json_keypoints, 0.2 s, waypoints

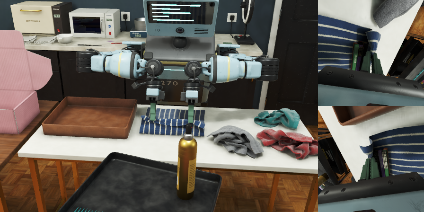R 517 -93 874, 38 1 -92, -92 1 -38, 2. L 522 64 874, 38 0 -93, 93 0 38, 6. Base. Camera 1674 38 1477, -90 -8 -43, -9 100 1
{"right": {"points": [471.7, -93.9, 984.6, 527.6, -93.1, 877.8, 507.4, -93.0, 869.5]}, "left": {"points": [476.5, 63.9, 985.2, 533.5, 64.4, 878.8, 509.6, 64.3, 869.1]}, "base": [0.0, 0.0, 0.000]}

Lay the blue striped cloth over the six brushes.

{"right": {"points": [446.0, -93.3, 975.6, 513.3, -93.2, 875.6, 493.2, -93.1, 864.7]}, "left": {"points": [450.0, 62.4, 976.8, 518.1, 63.1, 877.2, 496.7, 63.1, 865.5]}, "base": [-0.1, 0.1, 0.000]}
